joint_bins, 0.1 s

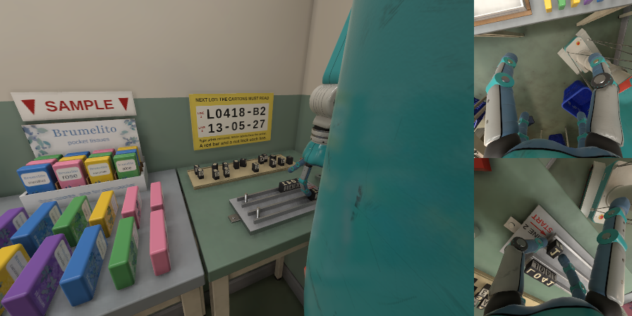R joints -22 128 -42 133 73 -17 -14, 149 -516 42, 0 0 -100, 59 81 0, 28, tips 0 -21 123, 94 0 110, 0 21 123, -96 0 109. L joints 89 55 -49 111 -71 110 -10, 378 178 345, 0 0 -100, 0 -100 0, 126, tips 0 73 123, 73 0 123, 0 -73 123, -73 0 123. Torso joints 502. Base. Head -60 22. Camera 123 -81 284, 47 -80 -37, -86 -51 0

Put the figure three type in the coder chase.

130 130 127 127 135 129 131 58 128 128 128 128 128 128 128 128 128 128 128 128 128 128 128 128 128 128 128 255 128 128 128 128 128 128 128 128 128 128 128 128 128 128 128 128 128 128
